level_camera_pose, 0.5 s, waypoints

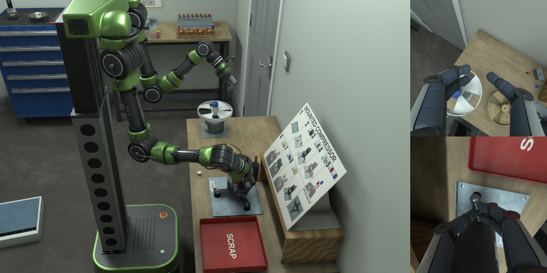R 165 1089 1116, 14 99 5, -94 15 -32, 0, tips 0 -8 145, 12 5 146, -12 7 146. L 144 898 1685, 45 85 28, 52 0 -85, 29, tips 0 23 146, 12 -22 146, -12 -22 147. Base. Camera 2017, 0 59 81, 100 -1 0
R541772529514599505406515468000t500500500i500500500m500500500 L536724671545585528552500415029t500500500i500500500m500500500 B500500500

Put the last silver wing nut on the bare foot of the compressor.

R545778530514599504407515467000t500509495i500491496m500494497 L536725671545585528552500415029i500499500
